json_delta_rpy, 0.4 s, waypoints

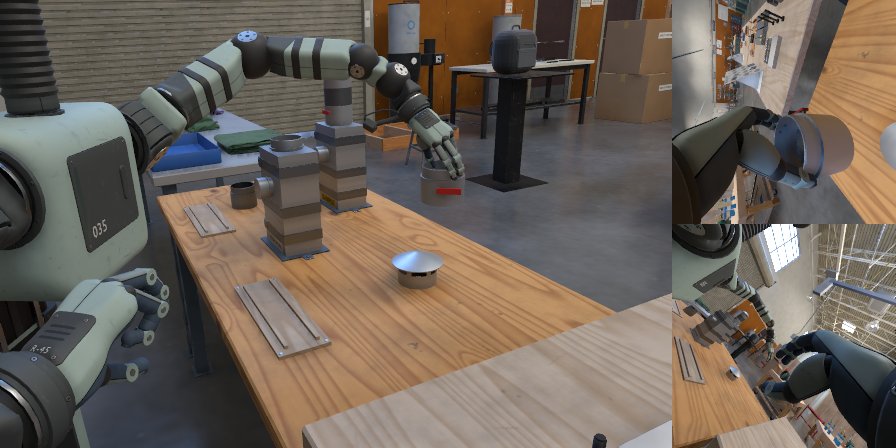R 308 -286 295, 18 77 -62, 11 61 79, 36, tips 13 15 104, 20 64 106, 6 64 105, -8 34 55. L 619 363 267, 38 18 -91, -45 90 -1, 73, tips 13 5 104, 20 -81 105, 6 -80 105, -9 -36 47. Base. Camera 511 -638 521, -10 93 -34, 99 9 -4

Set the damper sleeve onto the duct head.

{"right": {"position": {"x": 0.6, "y": -1.1, "z": -0.5}, "rotation": {"roll": 0.2, "pitch": 0.1, "yaw": 0.0}, "thumb": {"thumb_x": 0.0, "thumb_y": -0.3, "thumb_z": 0.0}, "index": {"index_x": 0.0, "index_y": 0.5, "index_z": 0.0}, "middle": {"middle_x": 0.0, "middle_y": 0.1, "middle_z": 0.0}, "ring": {"ring_x": 0.0, "ring_y": -0.1, "ring_z": -0.8}}, "left": {"position": {"x": 0.6, "y": -1.7, "z": 0.6}, "rotation": {"roll": 0.0, "pitch": 0.0, "yaw": -0.1}, "grip": 0.71, "thumb": {"thumb_x": 0.7, "thumb_y": -23.6, "thumb_z": 1.7}, "index": {"index_x": -1.2, "index_y": 13.8, "index_z": 0.9}, "middle": {"middle_x": -0.1, "middle_y": 12.3, "middle_z": -1.0}, "ring": {"ring_x": 0.0, "ring_y": -0.1, "ring_z": 0.0}}, "base": {"forward": -81.1, "left": 73.3, "turn_left": 3.8}}
